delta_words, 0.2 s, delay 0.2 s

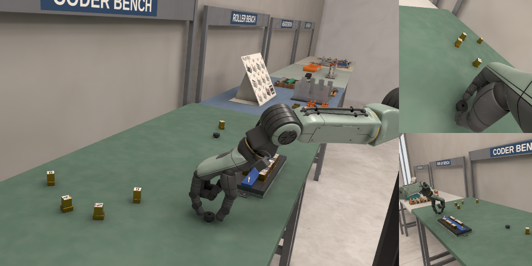R 67 436 768, 0 100 0, -94 0 34, 15, tips 20 33 149, 20 81 150, 8 52 89, -13 48 80. Base. Camera 1323, 3 31 95, 100 -9 0

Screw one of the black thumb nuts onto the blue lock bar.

R down 7 tipaway 0 close 15t500509498i501490498m500500498r500500498 B500500500
